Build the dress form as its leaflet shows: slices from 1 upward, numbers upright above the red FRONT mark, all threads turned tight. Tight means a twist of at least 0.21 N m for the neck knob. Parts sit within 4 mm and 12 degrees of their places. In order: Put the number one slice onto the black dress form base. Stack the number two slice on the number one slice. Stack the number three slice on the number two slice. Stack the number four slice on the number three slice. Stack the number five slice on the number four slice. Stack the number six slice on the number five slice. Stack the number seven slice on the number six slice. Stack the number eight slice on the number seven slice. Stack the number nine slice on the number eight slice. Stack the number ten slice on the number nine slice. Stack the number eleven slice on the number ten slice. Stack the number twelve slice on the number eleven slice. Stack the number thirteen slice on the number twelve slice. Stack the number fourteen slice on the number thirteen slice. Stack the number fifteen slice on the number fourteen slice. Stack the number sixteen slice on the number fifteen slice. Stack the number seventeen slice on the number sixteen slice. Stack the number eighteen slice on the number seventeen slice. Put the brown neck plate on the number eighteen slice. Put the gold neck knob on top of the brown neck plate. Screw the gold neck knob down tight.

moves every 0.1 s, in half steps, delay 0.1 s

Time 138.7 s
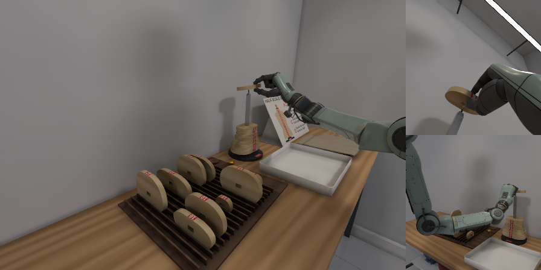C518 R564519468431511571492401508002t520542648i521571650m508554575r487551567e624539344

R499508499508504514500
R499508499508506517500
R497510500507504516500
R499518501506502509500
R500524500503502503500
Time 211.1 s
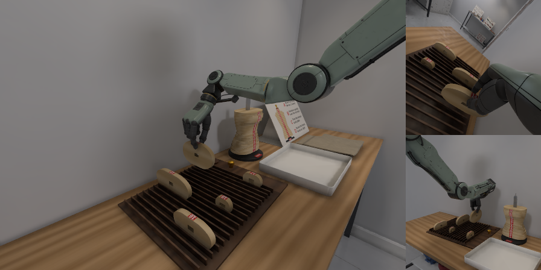C518 R497566417492600500430494429000t519543648i521572650m508552577r487550569e579512380

R513454530500514523500
R517456531498514527500
R521456533497514528500
R527456533497516531500
R531458531497518534500
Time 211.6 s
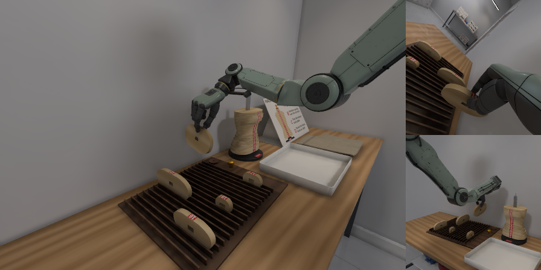C518 R501554425470595501425477438001t519543648i521572650m508554576r487551567e587518380

R535460530497518534500
R538462527498518533500
R539464526498518533500
R541466527497516534500
R542468529497516534500
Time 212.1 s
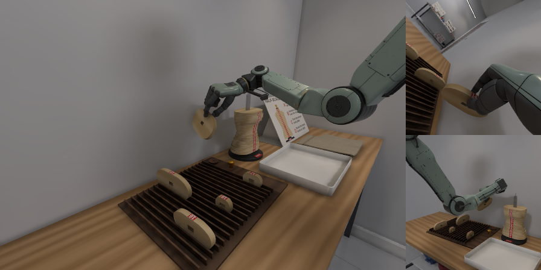C518 R510542433442581507427452452001t519543648i521572650m508554576r487551567e601526375

R542470529497518534500
R542470529500520534500
R541470530500520534500
R541472530498520533500
R539474531498520533500
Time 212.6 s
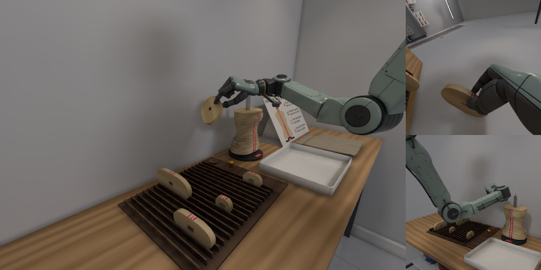C518 R520533442422560518438429465001t519543648i521572650m508554576r487551567e612531368

R539476531498520533500
R539476534498520533500
R539478534497522531500
R538476536497524531500
R538478536497524531500
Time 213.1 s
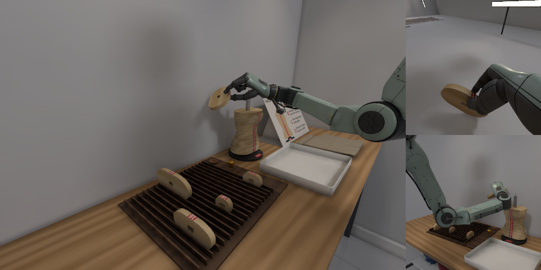C518 R531525452412535533457413478001t519543648i521572650m508554576r487551567e618534362

R539480534496524530500
R542482531497524528500
R546484527497524528500
R549486524496524527500
R551490520494524523500
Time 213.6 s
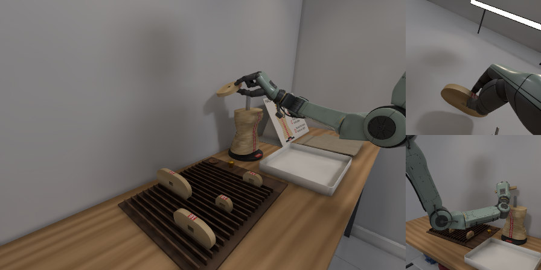C518 R543518462415513552478403489001t519543648i521572650m508554576r487551567e620536357

R551492515496522521500
R552496510496520521500
R551500509494518517500t503518494m500500499r500501500
R548504506496516513500
R541508505496514510500
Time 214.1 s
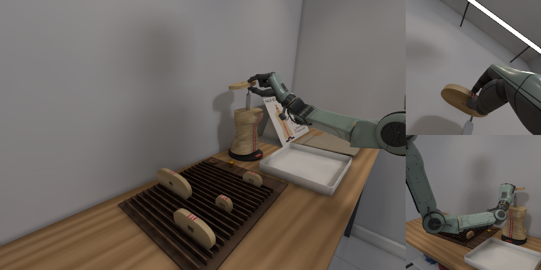C518 R558517466425502566495400497001t519543648i521572650m508554576r487552567e623538350

R530510504497510508500
R517508503497506506500
R510504501
R504502501500502500500
hold
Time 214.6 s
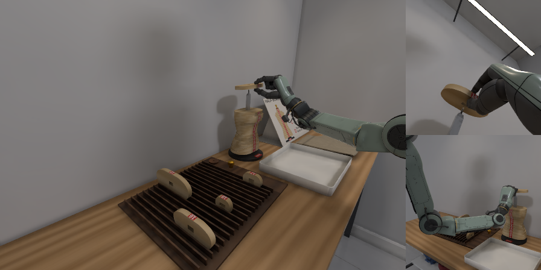C518 R565519467430500571500400500001t519543648i521572650m508554575r487552567e624539346

hold
hold
R497506500503500509500
R497514500504502516500
R497522500
R499526501
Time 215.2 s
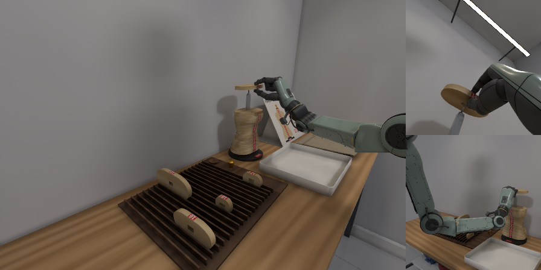C518 R564521467431495572505400499001t519543648i521572650m508554575r487552567e623539347

R500528500
R500528500499500501500
R500528500
R500524500t504519494
R500514500
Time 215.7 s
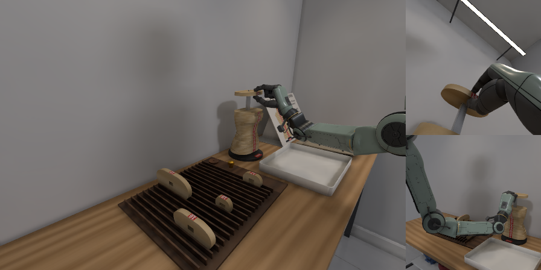C518 R564529467431494572507400499001t519543648i521572650m508554575r487552567e622538350

hold
hold
R499502499t502514495i502485495
R500504500t501505499i501495499
R500504500t500499500i500501500
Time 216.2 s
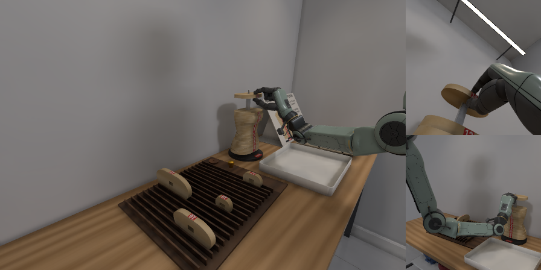C518 R564531467431494572507400499002t520542648i521572650m508554575r487552567e622538350

R500504500499500499500
R499504501494500494500t500499500
R499502501489500489500i500501500
R497500503485500484500t500498500i499503500
R496502501485500484500t500493500i499506500m500498503r500498503
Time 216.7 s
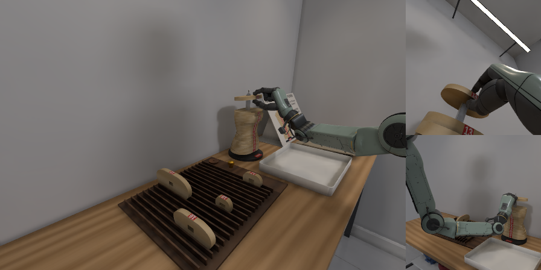C518 R564532468431503572501400505005t519540649i521574650m508554575r487552567e623538348

R497508500486500486500t500492500m500499505r500497507
R497512503485500487500t501493499i500502500m500499509r500497508
R497514503483500486500m500500508r500499507
R497514503485500484500m500500504r500500505
R497512503486500486500t500501500m500500503r500500504
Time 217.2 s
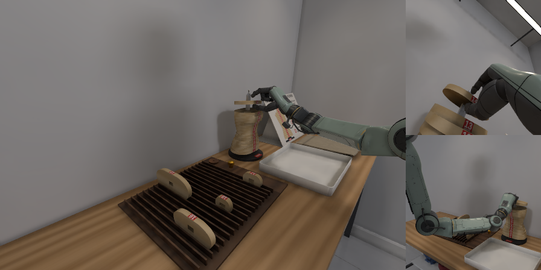C518 R563536469433524570487403520016t520530648i521579650m508552585r487549577e624539343

R497510503486500486500t500502500m500500503
R497508503485500484500t500503500
R499508504486502486500m500500503
R504506499492502491500t499502501m500501502
R509502492t499501501
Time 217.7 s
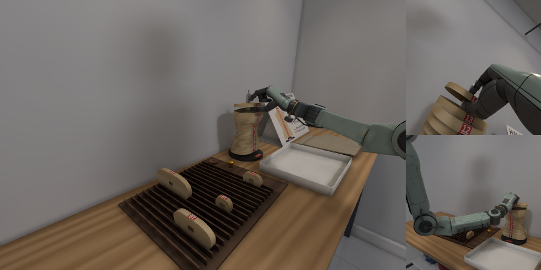C518 R562539469437541566474409532013t520533648i521579650m508552589r487549580e625540341

R510500490t499501501
R509500489
R510500487
R510500487
R510500490
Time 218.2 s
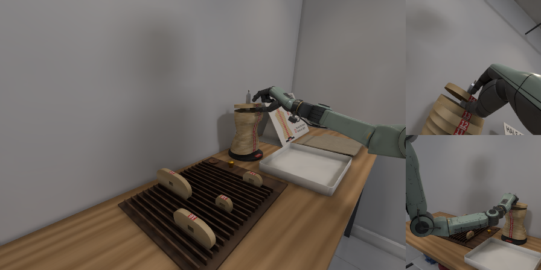C518 R565539466437542566474409533013t519534649i521579650m508553590r487549580e625540337

R510500490t500500499
R516498485
R519496482
R511498486
hold
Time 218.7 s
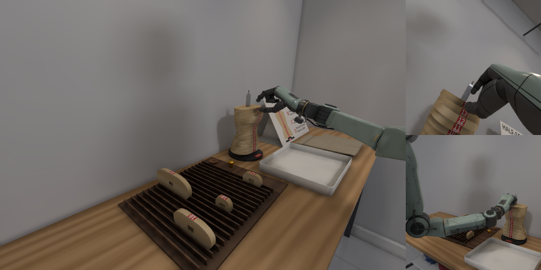C518 R569539462437542566474409533013t519534648i521579650m508553590r487549580e626540333

hold
hold
hold
R494498491500496497500i500499500
R486498483500492494500t500503499i500497499
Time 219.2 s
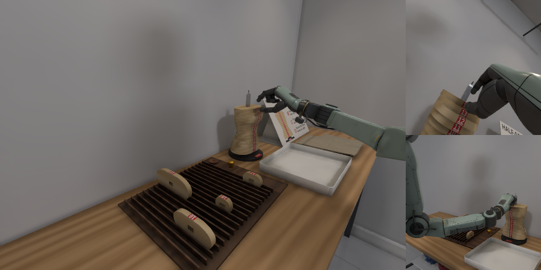C518 R569539462437542566474409533013t519534648i521579650m508553590r487549580e626540333

R478500474501490490500t500501500i500499500
R469498469503486486500t500503499i500497499m500500499r500500499
R463498463502482484500t501508498i501492498m500500496r500500497
R458498460502480482500t501514496i502486496r500500496
R454500456502478479500t501511497i502489497m500500496r500500496
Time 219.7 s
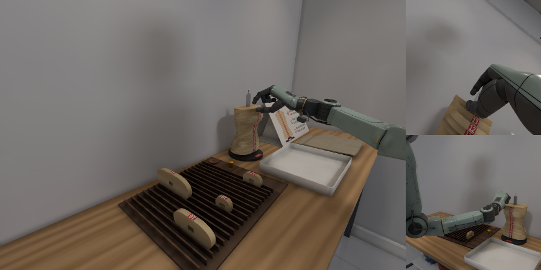C518 R561539453435549558459413527003t520540647i521572648m508553587r487549578e626540331

R449500452502476479500t499492503i498509503m499500503r500500503
R445502450503474477500t499487504i498513504m500499504
R441502451502472476500
R440504450502470476500m500500501
R437506450502470476500t500499500
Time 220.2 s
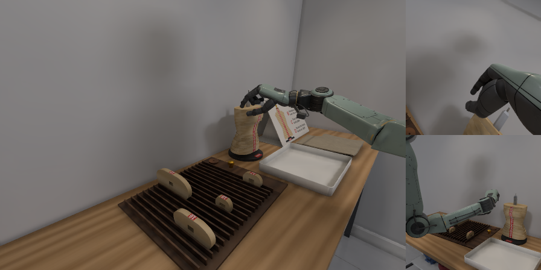C518 R546540439435562544436424513010t519535649i521577650m508552589r487549580e626540332

R434508450500472475500
R431508450500472475500
R431510450502470476500
R430514451502470476500
R428518453500470475500
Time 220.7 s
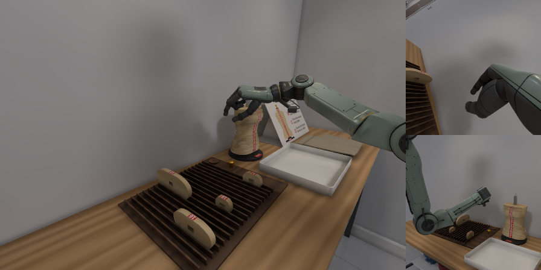C518 R528544425442576529419442492011t520535649i521577650m508552589r487549580e622540340

R427520454500470475500
R427522454503472475500
R425522456503472475500
R427524457502472473500
R430526457502474473500
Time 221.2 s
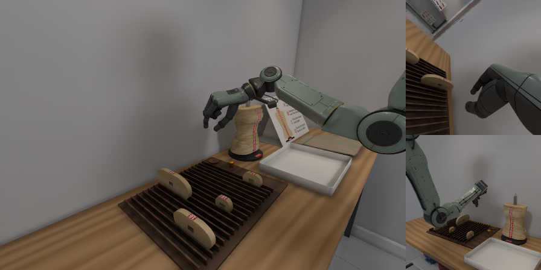C518 R508550412457589517412464468011t519535649i521577650m508552589r487549580e610537351

R431528458503474475500
R431530458503474475500
R435530460503474475500
R439530461503476475500
R445530464504478476500
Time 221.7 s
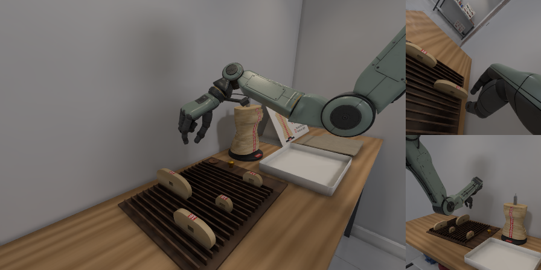C518 R489560399480597512418490444011t519535649i521577650m508552589r487549580e587527361

R448530464506478477500
R455530466504480479500
R459530470504482482500
R466532474504486484500
R472532477504488487500
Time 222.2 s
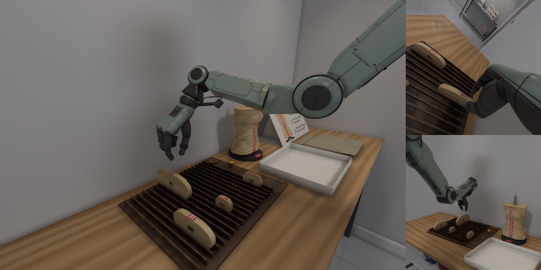C518 R478569391496599514428507431011t519535649i521577650m508552589r487549580e573518363

R479532481503490489500
R485530487501492493500
R492528494
R499526499
R501518499
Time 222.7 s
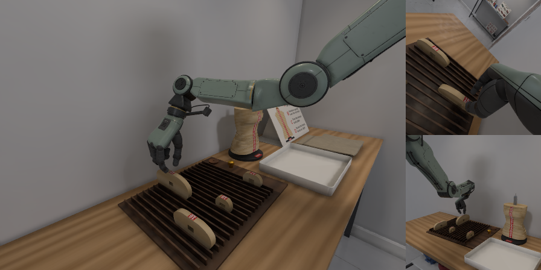C518 R474577388503599515434514426011t519535649i521577650m508552589r487549580e564511364

R500510500
hold
R500500500501500499500
hold
hold
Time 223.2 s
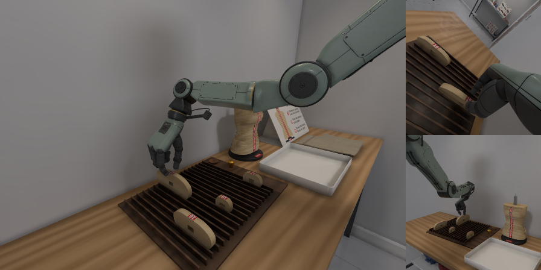C518 R474579388503599516434514426011t519535649i521577650m508552589r487549580e564511364

R500508500
R501516499
R501522499
R501526499
R500520500
